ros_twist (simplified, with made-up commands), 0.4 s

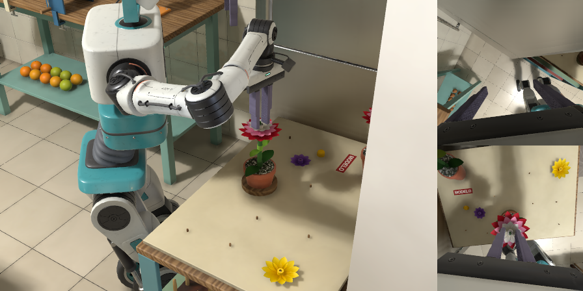R 388 -224 1052, 0 0 -100, -82 -57 0, 27. L 378 287 1155, 0 0 -100, 0 -100 0, 128. Base. Camera 145 -1532 1890, 8 82 -57, 99 -12 -3

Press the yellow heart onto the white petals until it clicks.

right_twist: {linear: {x: 0.000, y: 0.000, z: 0.020}, angular: {x: 0.00, y: 0.00, z: 0.00}}
right_gripper: {position: 0.027}
left_twist: {linear: {x: 0.000, y: 0.000, z: 0.000}, angular: {x: 0.00, y: 0.00, z: 0.00}}
left_gripper: {position: 0.128}
cmd_vel: {linear: {x: 0.000, y: 0.000}, angular: {z: 0.000}}
